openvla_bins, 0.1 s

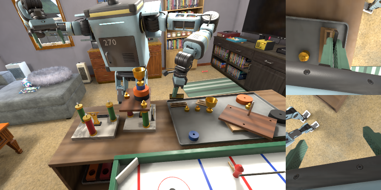R -506 -288 761, 28 90 34, -66 44 -61, 110. L 182 -2 792, -11 84 53, 9 -52 85, 4. Base. Camera 1301, -10 -85 -52

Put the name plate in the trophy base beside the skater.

128 128 128 128 128 128 255 121 118 118 129 141 136 0 128 128 128
